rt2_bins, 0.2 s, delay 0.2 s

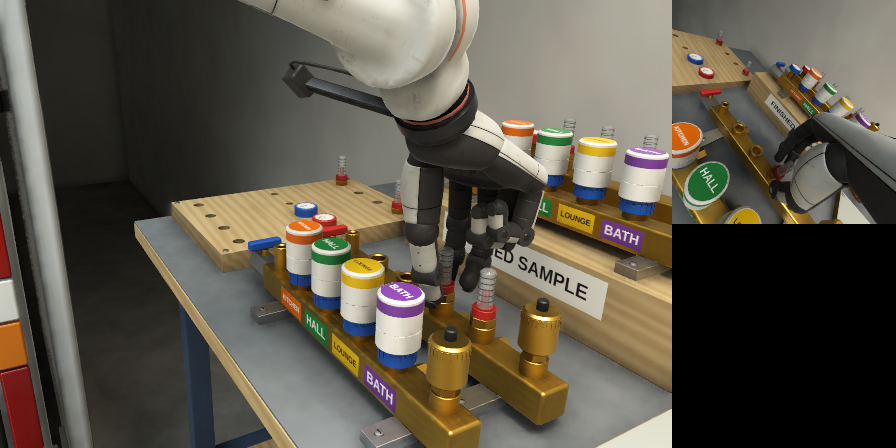R 603 -338 944, 2 0 -100, 99 15 2, 31, tips 21 40 176, 34 91 177, 9 93 177, -14 58 86, -31 56 78. Base. Camera 153 -672 1202, 62 70 -34, 75 -66 2

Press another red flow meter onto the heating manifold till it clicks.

0 128 128 147 128 128 128 198 128 128 128 128 128 128 128 128 128 128 127 129 128 129 129 128 128 128
